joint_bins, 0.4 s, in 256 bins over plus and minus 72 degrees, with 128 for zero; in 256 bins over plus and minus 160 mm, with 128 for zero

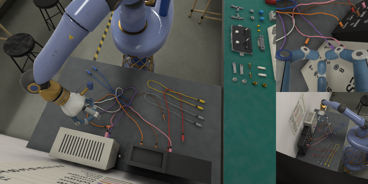R joints -3 50 -34 79 -119 -80 112, 608 -27 184, 9 57 -82, 93 26 28, 15, tips 0 -15 133, 13 8 133, -13 8 132. Torso joints 574. Base. Camera 727 165 809, -39 -7 -92, -22 98 2

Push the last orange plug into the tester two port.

127 139 131 122 126 130 120 26 128 128 128 128 128 128 128 128 128 128 128 128 128
